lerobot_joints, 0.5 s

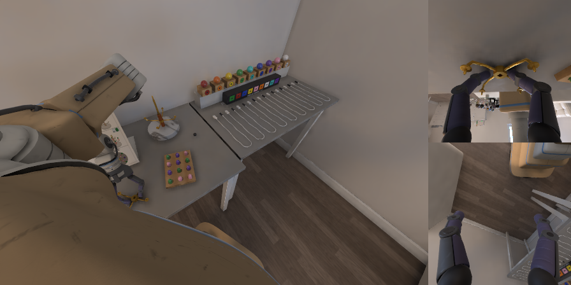R joints -22 139 31 113 -68 39 55, 340 -376 302, 0 0 -100, 0 100 0, 126, tips 0 -74 146, 0 74 147. L joints 89 29 130 117 62 9 -77, 83 413 16, -20 -43 -88, 91 -42 0, 32, tips 0 24 146, 0 -25 147. Torso joints 481. Base. Head 32 50. Camera 87 41 586, 54 34 -77, 53 -85 0
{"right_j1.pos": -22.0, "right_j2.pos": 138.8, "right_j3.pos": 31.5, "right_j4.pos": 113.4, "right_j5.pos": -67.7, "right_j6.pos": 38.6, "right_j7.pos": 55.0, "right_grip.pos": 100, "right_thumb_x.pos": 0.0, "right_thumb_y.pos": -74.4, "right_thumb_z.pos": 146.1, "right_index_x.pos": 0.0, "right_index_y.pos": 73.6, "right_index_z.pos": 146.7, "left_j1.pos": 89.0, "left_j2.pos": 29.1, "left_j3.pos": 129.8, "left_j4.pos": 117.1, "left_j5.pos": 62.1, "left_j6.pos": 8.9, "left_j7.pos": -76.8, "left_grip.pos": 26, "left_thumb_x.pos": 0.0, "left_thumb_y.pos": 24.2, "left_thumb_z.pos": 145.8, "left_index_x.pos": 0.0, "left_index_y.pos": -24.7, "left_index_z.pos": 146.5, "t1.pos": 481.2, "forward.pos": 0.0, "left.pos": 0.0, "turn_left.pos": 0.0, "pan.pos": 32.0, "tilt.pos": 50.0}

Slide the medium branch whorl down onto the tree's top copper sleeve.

{"right_j1.pos": -22.0, "right_j2.pos": 138.8, "right_j3.pos": 31.5, "right_j4.pos": 113.3, "right_j5.pos": -67.7, "right_j6.pos": 38.6, "right_j7.pos": 55.0, "right_grip.pos": 100, "right_thumb_x.pos": 0.0, "right_thumb_y.pos": -74.4, "right_thumb_z.pos": 146.1, "right_index_x.pos": 0.0, "right_index_y.pos": 73.6, "right_index_z.pos": 146.8, "left_j1.pos": 89.0, "left_j2.pos": 29.0, "left_j3.pos": 130.0, "left_j4.pos": 117.1, "left_j5.pos": 62.0, "left_j6.pos": 8.7, "left_j7.pos": -76.7, "left_grip.pos": 5, "left_thumb_x.pos": 0.0, "left_thumb_y.pos": 14.7, "left_thumb_z.pos": 145.9, "left_index_x.pos": 0.0, "left_index_y.pos": -14.8, "left_index_z.pos": 146.6, "t1.pos": 481.1, "forward.pos": 0.0, "left.pos": 0.0, "turn_left.pos": 0.0, "pan.pos": 31.9, "tilt.pos": 50.0}
